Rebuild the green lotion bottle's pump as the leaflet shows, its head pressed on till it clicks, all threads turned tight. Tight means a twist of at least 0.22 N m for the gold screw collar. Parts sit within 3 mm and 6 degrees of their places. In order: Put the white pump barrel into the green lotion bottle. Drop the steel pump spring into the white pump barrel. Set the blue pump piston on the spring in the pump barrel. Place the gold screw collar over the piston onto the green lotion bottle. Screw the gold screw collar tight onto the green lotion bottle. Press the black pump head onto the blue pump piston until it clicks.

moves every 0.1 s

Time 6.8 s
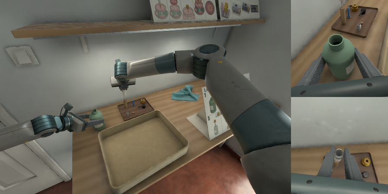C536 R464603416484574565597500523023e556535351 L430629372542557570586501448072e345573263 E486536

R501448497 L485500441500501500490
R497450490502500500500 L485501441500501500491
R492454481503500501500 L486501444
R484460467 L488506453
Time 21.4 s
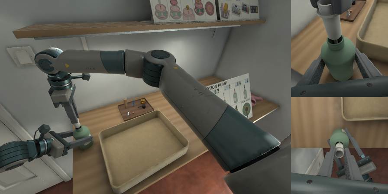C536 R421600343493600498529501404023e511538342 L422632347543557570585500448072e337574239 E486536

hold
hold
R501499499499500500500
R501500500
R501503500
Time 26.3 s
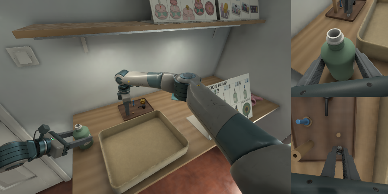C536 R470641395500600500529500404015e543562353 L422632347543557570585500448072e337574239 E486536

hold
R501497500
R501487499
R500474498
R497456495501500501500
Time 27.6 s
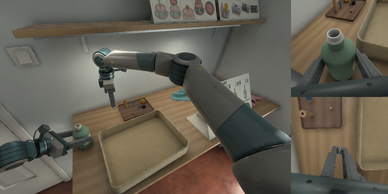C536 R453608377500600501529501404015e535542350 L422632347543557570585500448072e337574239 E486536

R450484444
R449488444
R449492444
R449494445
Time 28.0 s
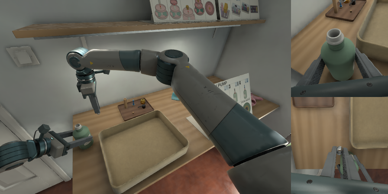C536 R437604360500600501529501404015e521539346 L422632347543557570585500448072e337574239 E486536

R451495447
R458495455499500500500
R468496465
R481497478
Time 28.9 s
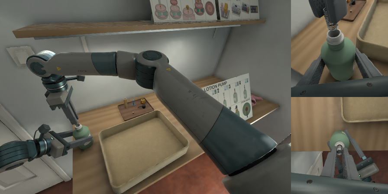C536 R420602343500600500529500404015e505538339 L422632347543557570585500448072e337574239 E486536

R500501499
R500503499
R500506499
R501508499
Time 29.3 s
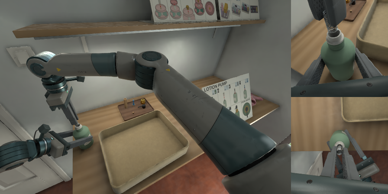C536 R420603343500600500529500404015e505538338 L422632347543557570585500448072e337574240 E486536

R501510499
R501513499
R501514499500500500513
R501513499
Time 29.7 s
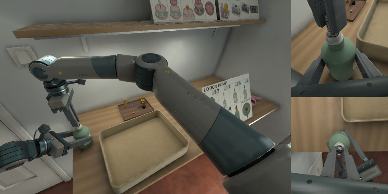C536 R420607343500600501529500404027e505540339 L422632347543557570585500448072e337574240 E486536

hold
hold
R502499500
R504496502500499500500
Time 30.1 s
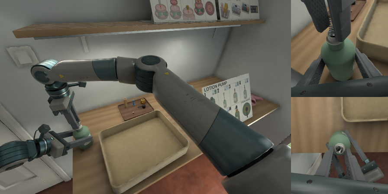C536 R420609343500600500529500404029e505541339 L422632347543557570585500448072e337574239 E486536

R508492506500498500500
R517490517501494500500
R526490528501491500500
R534493541501488500500
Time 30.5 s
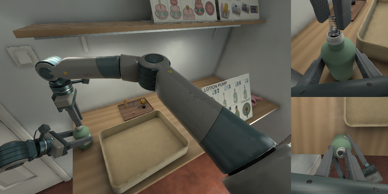C536 R423607347500600501534501406029e509540341 L422632347543557570585500448072e337574240 E486536

R540496550501486499500
R542498555502484499500
R543500557502484498503
R543501558502484498500
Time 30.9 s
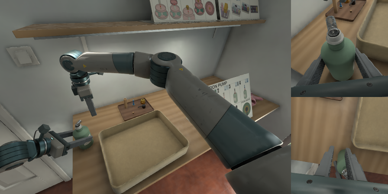C536 R435606363501600502548502412032e519540345 L422632347543557570585500448072e337574239 E486536

R543503558502484498500
R544504558502484498500
R544506558502484498500
R543507558502484498500
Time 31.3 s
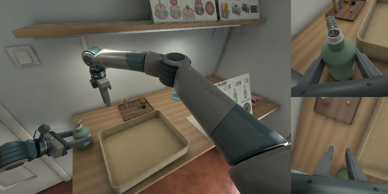C536 R448607381502600504563502422032e527542348 L422632347543557570585500448072e337574239 E486536

R543509558502484498500
R542511557502484498500
R542514557502484498500
R541518555502484498500
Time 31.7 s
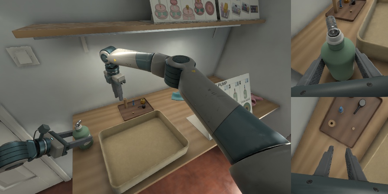C536 R461611399503600506575501434032e532545350 L422632347543557570585500448072e337573239 E486536

R541522554502484498500
R539527551502485498500
R536532546502487498500
R528531536502490498500
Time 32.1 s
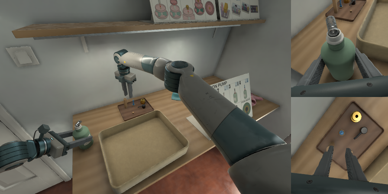C536 R473619415504600507585500447032e531550350 L422632347543557570585500448072e337573239 E486536

R520528525502493499500
R512518514
R506510506501498500500
hold
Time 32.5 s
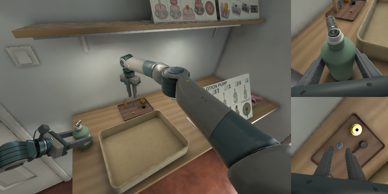C536 R478626422504600509588500452032e529555350 L422632347543557570585500448072e337573239 E486536

hold
hold
hold
R496491491497501503500
R490484481493501506500
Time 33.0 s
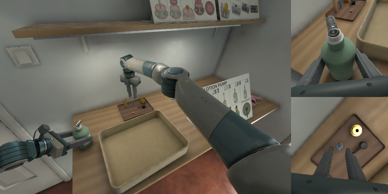C536 R478626422504600508588500453032e529555350 L422632347543557570585500448072e337573239 E486536

R481475469487502510500
R475470460483503513503
R470469454481504514500
R469470452479504515500
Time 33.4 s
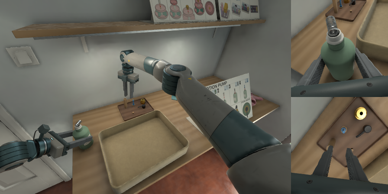C536 R470618412492600494586503450035e530553350 L422632347543557570585500448072e337573239 E486536

R469473451479504515500
R469475450478504516500
R468477450478504516500
R468478450478503515500
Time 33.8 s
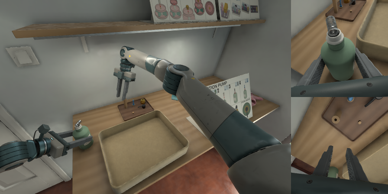C536 R461611399478594475584505446035e532553351 L422632347543557570585500448072e337573239 E486536

R468479450477503515500
R468480449477503515500
R467482448477503515500
R467483448477503514500
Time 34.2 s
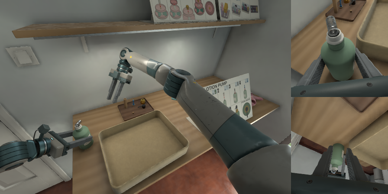C536 R449604382461579453581505441035e534559351 L422632347543557570585500448072e337573239 E486536

R464485446477503514500
R463487444477503514500
R461492442479502513500
R461497443481502512500
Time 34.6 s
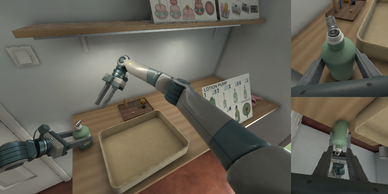C536 R437601366449560438578502438035e536569351 L422632347543557570585500448072e337573239 E486536

R466503451486501509500
R474506462491501506500e494524495
R484505476495501503500
hold
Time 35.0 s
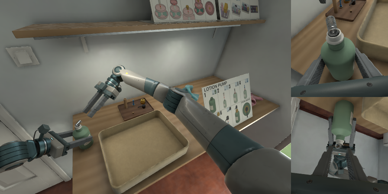C536 R428602353445549432578500437035e535578349 L422632347543557570585500448072e337573239 E486536

hold
hold
hold
R498501498501495500500
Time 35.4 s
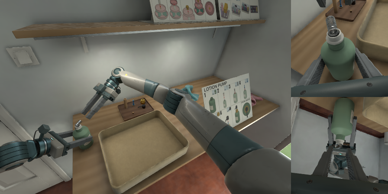C536 R427603351444547432577500436035e535579349 L422632347543557570585500448072e337574239 E486536

R495503497502490499500
R491505496502485499500
R490506495502483498500
R491506493502484499500
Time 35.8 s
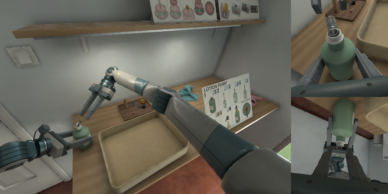C536 R424605351455549425586500448035e522575346 L422632347543557570585500448072e337574239 E486536

R492505490502486499497
R495506488
R496506487
R497506488500498500500
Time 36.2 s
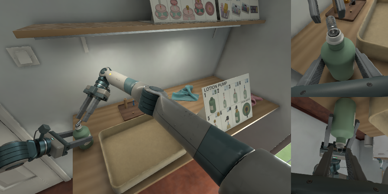C536 R422606348463550422590500457032e508571341 L422632347543557570585500448072e337574239 E486536

R498505489
R499503492
R500501494
hold
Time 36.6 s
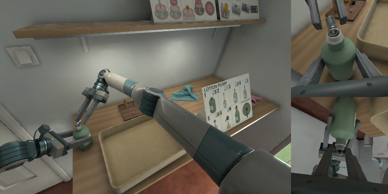C536 R421608346463550421591500458032e509572341 L422632347543557570585500448072e337574239 E486536

R502499498500500500481
R502499498
hold
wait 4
R502495499
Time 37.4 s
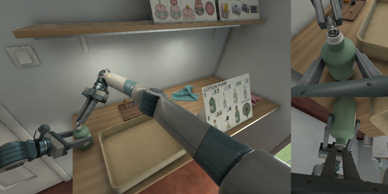C536 R421608346463550421591500458015e509573341 L422632347543557570585500448072e337574239 E486536

R502492499
R501487499
R501485498501500500500
R501486497506500497500
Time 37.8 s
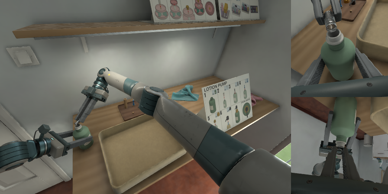C536 R421605346463550421591500458015e509571341 L422632347543557570585500448072e337574239 E486536

R502489497512500495500
R502492496517500492500
R502495497520500491500
R501495497521500491500
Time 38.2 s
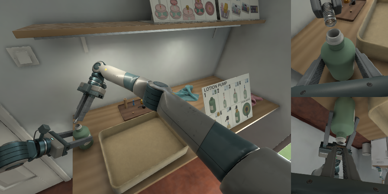C536 R421603345468563430591500458015e513566344 L422632347543557570585500448072e337574239 E486536

R500496497521500491500
R501496497520500491500
R501496497520500491500
R501496497520500491500
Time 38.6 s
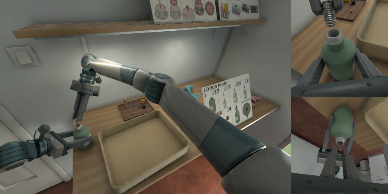C536 R420602345475580445591500458015e514558345 L422632347543557570585500448072e337574239 E486536

R501496498521500491500
R501497498521500491500
R501498498521500491500
R501498498520500491500
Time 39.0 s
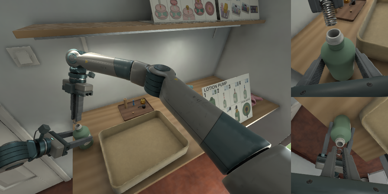C536 R420601344484592465591500458015e513549344 L422632347543557570585500448072e337574239 E486536

R501498498520500491500
R501499498520500491500
R500500498521500491500
R500500498521500491500
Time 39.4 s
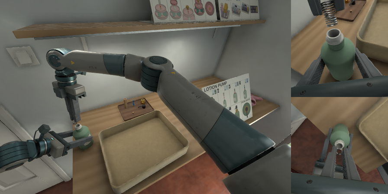C536 R420601344493599485591500458015e509542341 L422632347543557570585500448072e337574239 E486536

R501501498521500490500
R501500498520500490500
R501500498520500491500
R501501498520500491500
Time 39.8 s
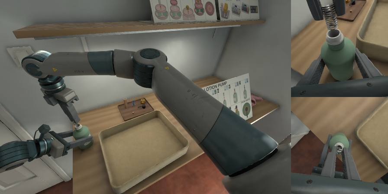C536 R420602343504600507591500458015e503535337 L422632347543557570585500448072e337574240 E486536

R501501498520500491500
R501500499515500493500
R501499499
hold
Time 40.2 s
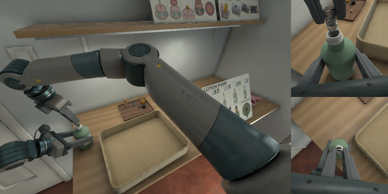C536 R420602343512596525591500458015e497531332 L422632347543557570585500448072e337574240 E486536

R502499499501500500500
R501499499
hold
hold
R501500500
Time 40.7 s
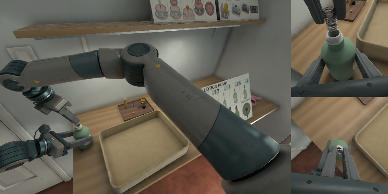C536 R420602343512596525591500458015e497531332 L422632347543557570585500448072e337574240 E486536

R501502500
R501504500
R501506500
R501508499
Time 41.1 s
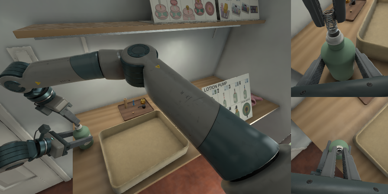C536 R420603343512596525591500458015e497532332 L422632347543557570585500448072e337574240 E486536

R502509499
R502511499
R502511499
R501511499
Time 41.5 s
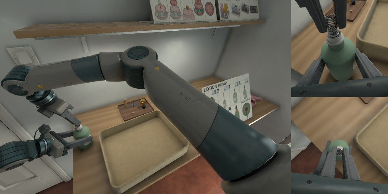C536 R420606344512596526591500458015e497533332 L422632347543557570585500448072e337574240 E486536

hold
hold
R501502499
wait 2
R501501499
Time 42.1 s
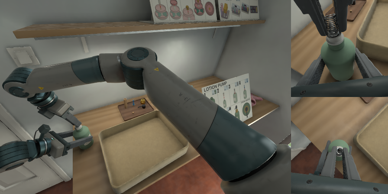C536 R420608344512596526591500458015e497534332 L422632347543557570585500448072e337574240 E486536

R501499500
hold
hold
R501499499
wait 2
R502499499
hold
R502500500
hold
R501500501
R500500500
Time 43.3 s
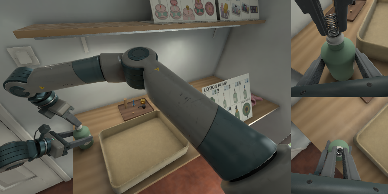C536 R420607344512596525591500458015e497534333 L422632347543557570585500448072e337574240 E486536

R500500499
hold
hold
R502500498
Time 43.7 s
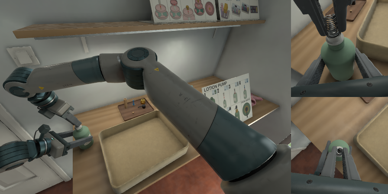C536 R420608344512596525591500458015e497534332 L422632347543557570585500448072e337574240 E486536

hold
hold
R501500499
hold
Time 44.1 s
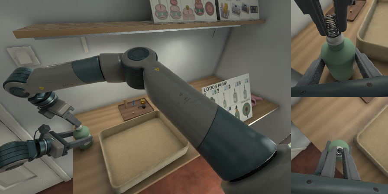C536 R420608344512596526591500457015e497534332 L422632347543557570585500448072e337574240 E486536

hold
hold
R501499499500500500505
hold
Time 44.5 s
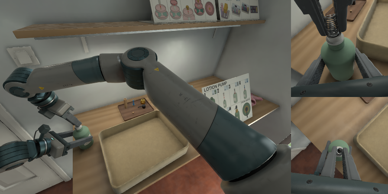C536 R420608344512596525591500458019e497534332 L422632347543557570585500448072e337574240 E486536

hold
hold
hold
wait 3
R502499500495500503508
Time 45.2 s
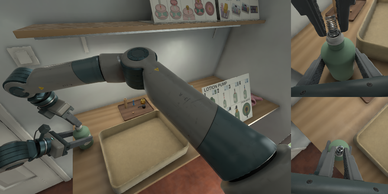C536 R420608343512596525591500458021e497534332 L422632347543557570585500448072e337574240 E486536

R502499500489500505500
R502499501485500507500
R502498500482500508500
R502498500482500509500
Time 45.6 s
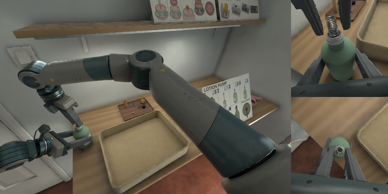C536 R420608344506599513591500458028e501537336 L422632347543557570585500448072e337574240 E486536

R502497500481500509500
R502497500481499509500
R502496501482499509500
R502496500482499508500
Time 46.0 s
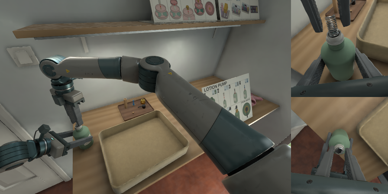C536 R420607344496599491591500458028e508542341 L422632347543557570585500448072e337574239 E486536

R502496501484500508500
R501497500488500506500
hold
R501499499
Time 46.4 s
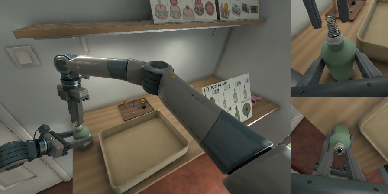C536 R420606344490597478591500458028e511547343 L422632347543557570585500448072e337574239 E486536

hold
hold
hold
R501499499500500500482
hold
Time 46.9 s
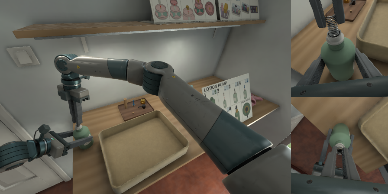C536 R420606344490597478591500458015e511547343 L422632347543557570585500448072e337574239 E486536

hold
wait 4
R502498499502500499500
R502497499505500498500
R501497499508500496500
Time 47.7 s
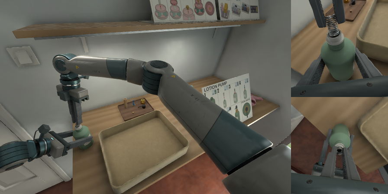C536 R420606344491598480591500458015e511546343 L422632347543557570585500448072e337574239 E486536

R501498499511500495500
R501499498513500494500
R501499498514500494500
R500500497514500494500
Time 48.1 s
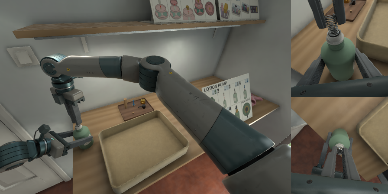C536 R420606344497600493591500458015e508542341 L422632347543557570585500448072e337574239 E486536

R500502497513500494500
R500503497513500494500
R500504497512500495500
R500504498511500496500
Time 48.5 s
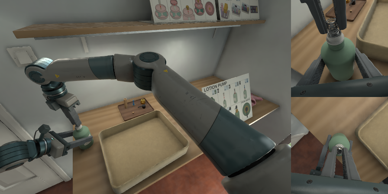C536 R420607343503600505591500458015e504538338 L422632347543557570585500448072e337574240 E486536

R501504498509500496500
R501504498506500497500
hold
hold
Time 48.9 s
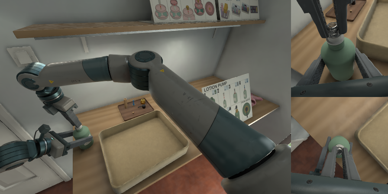C536 R420608343506599513591500458015e501537336 L422632347543557570585500448072e337574240 E486536

hold
R501499500500500500513
hold
hold
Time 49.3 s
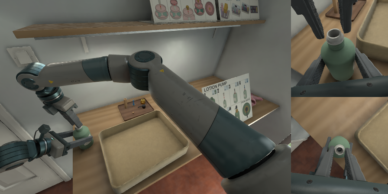C536 R420608343507599514591500458028e501537336 L422632347543557570585500448072e337574240 E486536

hold
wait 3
R504496500
R507493503
R515490513
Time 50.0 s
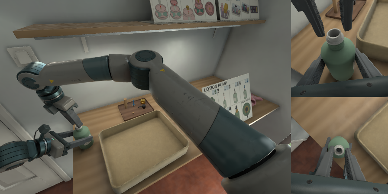C536 R421608343507599514591500458028e501537336 L422632347543557570585500448072e337574240 E486536

R523490525
R532492539
R538495548499500501500
R542497554
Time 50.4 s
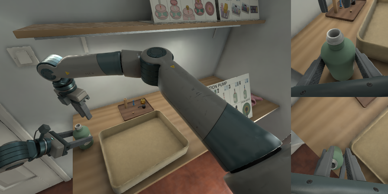C536 R430605355506599513591500458028e510536340 L422632347543557570585500448072e337574240 E486536

R543499556499500501503
R543501557
R543502558499500500500
R543504558
